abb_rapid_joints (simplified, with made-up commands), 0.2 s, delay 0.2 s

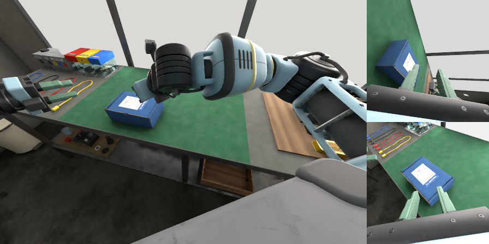R joints 124 27 -82 113 -130 74 65, 582 -12 978, 70 31 -65, 41 -91 1, 40. L joints 148 46 -141 78 -143 -43 135, 684 241 980, 47 -86 -20, -19 -32 93, 40. Torso joints 326. Base. Camera 214 -24 1224, 63 -20 -75, -30 -95 0
T_ROB_R: MoveAbsJ [124.0,27.2,-82.2,112.9,-129.8,74.4,65.3], v10, fine, tool0;
T_ROB_R: g_MoveTo 40.0;
T_ROB_L: MoveAbsJ [147.8,46.2,-141.1,77.7,-142.7,-43.5,135.4], v10, fine, tool0;
T_ROB_L: g_MoveTo 40.2;
Set_torso [326.2];
Set_base [0.0,0.0,0.0];

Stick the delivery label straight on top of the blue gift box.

T_ROB_R: MoveAbsJ [124.5,27.2,-81.9,113.2,-129.2,74.9,65.3], v10, fine, tool0;
T_ROB_L: MoveAbsJ [147.8,47.0,-139.9,78.0,-144.6,-43.2,136.7], v30, fine, tool0;
Set_torso [324.5];
Set_base [0.1,0.1,0.0];
